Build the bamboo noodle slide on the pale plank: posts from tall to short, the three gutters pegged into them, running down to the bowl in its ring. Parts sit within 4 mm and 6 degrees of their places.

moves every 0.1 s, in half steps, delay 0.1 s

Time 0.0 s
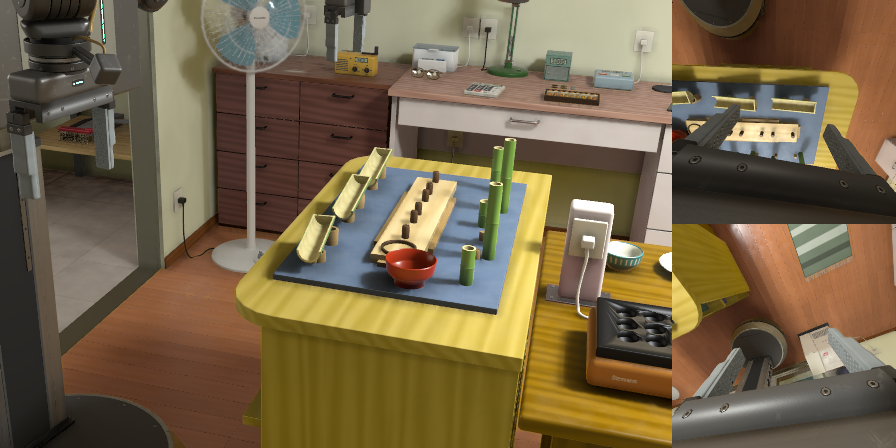C522 R430582483500600500455500411110e372491472 L511583684500600500545500589110e466493722

hold
B505500498
B518500492
B533500484
B545499478
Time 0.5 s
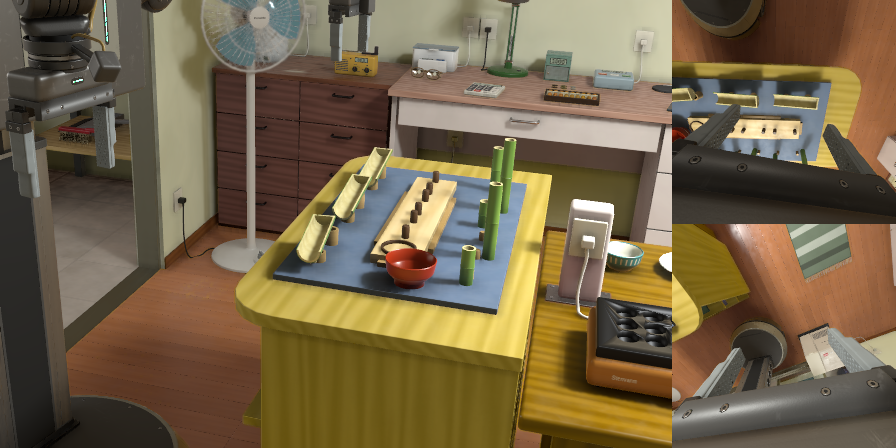C522 R431581481501600500454500411110e374491471 L515583680501600499546500589110e470493720

B551499475
R503504494 L505502493 B549499477
B539499482
R493494507 L491496507 B525500488
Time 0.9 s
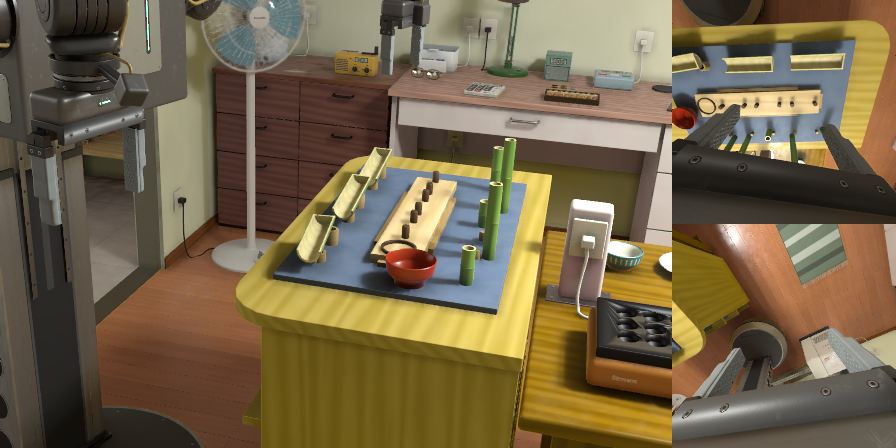C522 R442583465499600500448500415110e382491461 L540584658500600500552500585110e495493703

hold
hold
hold
hold
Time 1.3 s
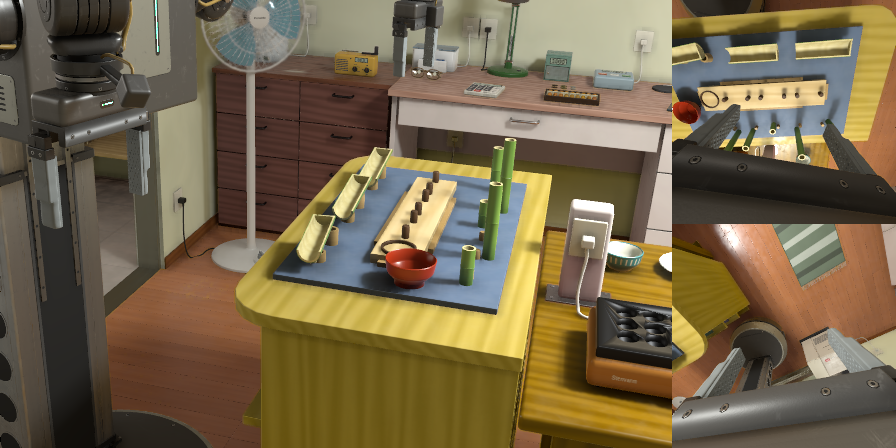C522 R443582464500600500447500415110e384491458 L543583655500600500553500585110e502493698

L504500496
hold
hold
hold
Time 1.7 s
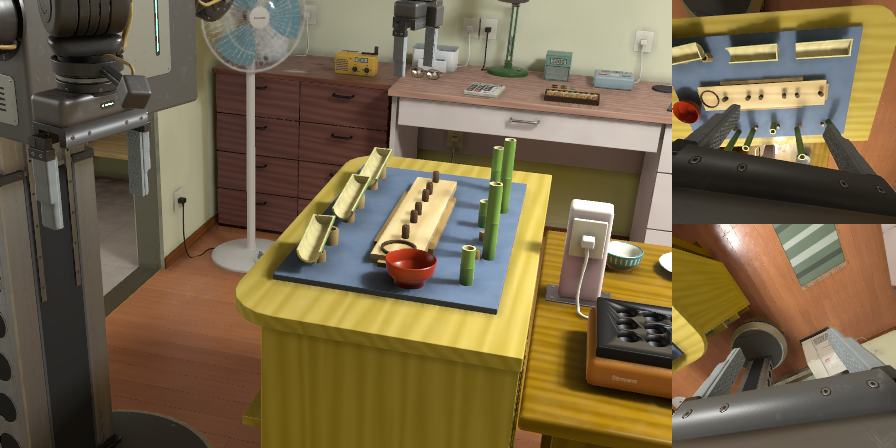C522 R444583463500600500447500415110e384491458 L543583655500600500553500585110e502493698

hold
hold
hold
L502498502
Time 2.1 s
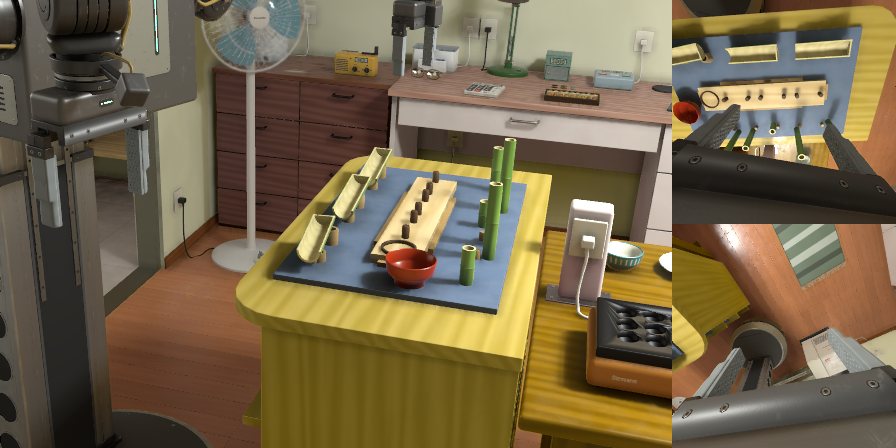C522 R443582463500600500447500415110e384491458 L543583655500600500553500585110e502493698

L507496509498500496500
L514496517495498494500
L522494524493496493500
L529494531491496489500
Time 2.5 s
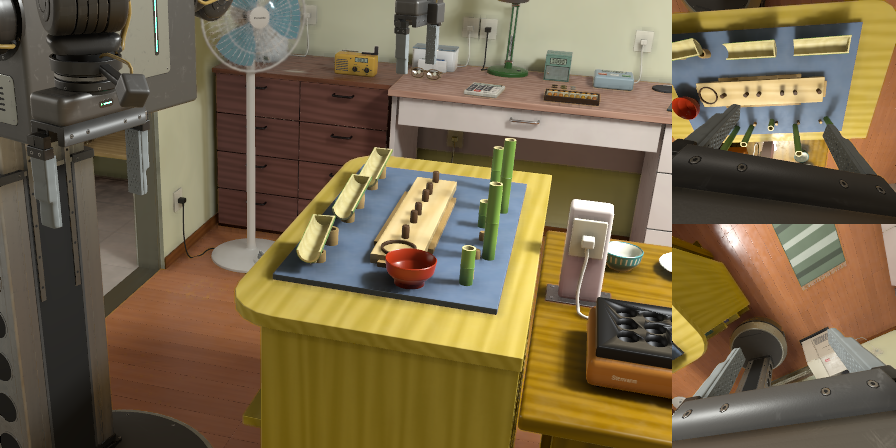C522 R443582463500600500447500415110e384491458 L545582658503600498552501585110e501494700

L532496537491498487500
L534498543489496487500
L539500546488496485500
L539506548488498483500
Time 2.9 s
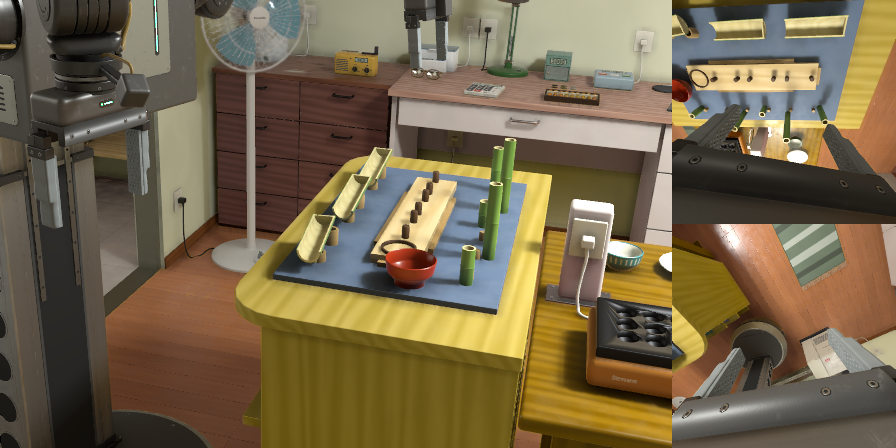C522 R443582463500600500447500415110e384491458 L552582666512599489550503587110e496500709

L541512550488498483500e481564550
L541520546488500485500e488574545
L542530540489502487500e496578537
L541536530491504487500e501580528
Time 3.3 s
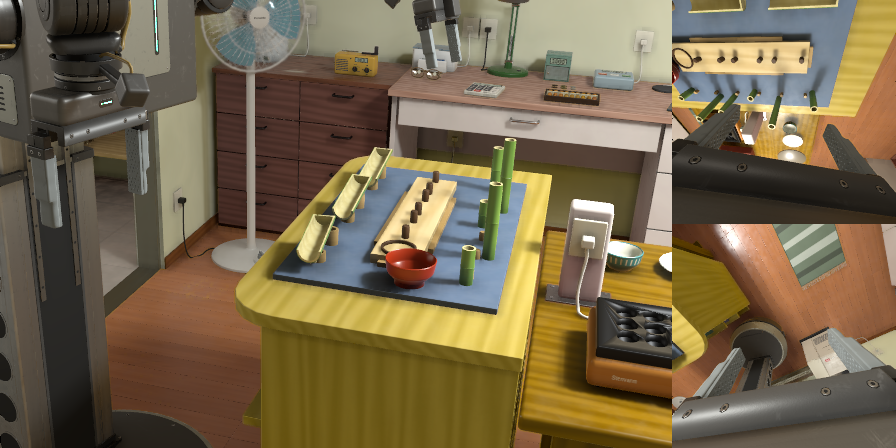C522 R443582463500600500447500415110e384491458 L561585676523595480550506586110e492514720

L542542518493506487500e506584521
L545544506493508487500e519586508
L546546493495512488500e524580500
L546544479497514488500e533574489
